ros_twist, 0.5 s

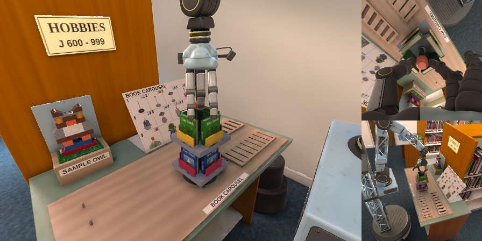R 507 8 301, 0 0 -100, -64 77 0, 26, tips 0 -25 176, 30 107 170, 0 24 178, -30 104 173. Camera 182 450 499, 62 -66 -43, -74 -67 -5

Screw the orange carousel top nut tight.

twist: {linear: {x: 0.002, y: 0.000, z: 0.000}, angular: {x: -0.01, y: 0.00, z: -0.85}}
gripper: {position: 0.011}
thumb: {thumb_x: 0.000, thumb_y: 0.000, thumb_z: 0.000}
index: {index_x: 0.000, index_y: -0.016, index_z: 0.009}
middle: {middle_x: 0.000, middle_y: 0.000, middle_z: 0.000}
ring: {ring_x: 0.000, ring_y: 0.000, ring_z: 0.000}
